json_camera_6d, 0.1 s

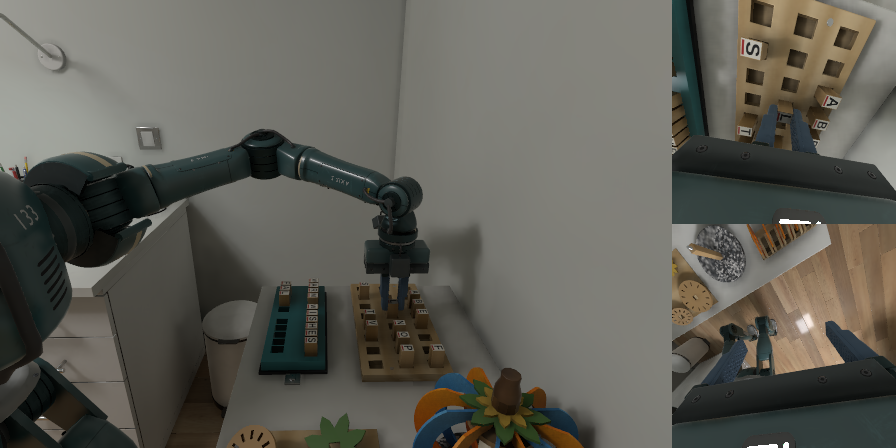R -210 148 5, -1 93 36, -22 35 -91, 110. L 107 149 726, -1 93 36, 100 0 3, 19. Base. Camera 432, 1 -93 -36
{"right": {"position": [-0.210, 0.148, 0.005], "rotation": [0.974, 0.093, -0.204, -0.224, 0.353, -0.908], "gripper": 0.110}, "left": {"position": [0.107, 0.149, 0.726], "rotation": [-0.031, -0.356, 0.934, 0.999, -0.002, 0.033], "gripper": 0.019}, "base": [0.000, 0.000, 0.000]}

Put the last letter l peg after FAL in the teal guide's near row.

{"right": {"position": [-0.210, 0.148, 0.005], "rotation": [0.974, 0.093, -0.204, -0.224, 0.353, -0.908], "gripper": 0.110}, "left": {"position": [0.107, 0.145, 0.725], "rotation": [-0.031, -0.356, 0.934, 0.999, -0.002, 0.033], "gripper": 0.010}, "base": [0.000, 0.000, 0.000]}
